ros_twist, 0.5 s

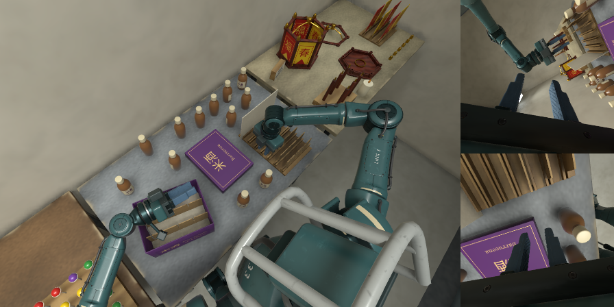R 436 -261 165, 0 0 -100, -99 -11 0, 24. L 400 72 286, -1 -100 -3, 71 1 -71, 40. Base. Camera 130 135 1008, 38 -29 -88, -54 -84 4

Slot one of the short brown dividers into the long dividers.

right_twist: {linear: {x: 0.036, y: -0.235, z: -0.018}, angular: {x: 0.00, y: 0.00, z: 0.15}}
right_gripper: {position: 0.024}
left_twist: {linear: {x: -0.002, y: -0.008, z: -0.001}, angular: {x: -0.02, y: 0.00, z: 0.00}}
left_gripper: {position: 0.040}
cmd_vel: {linear: {x: 0.000, y: 0.000}, angular: {z: 0.000}}
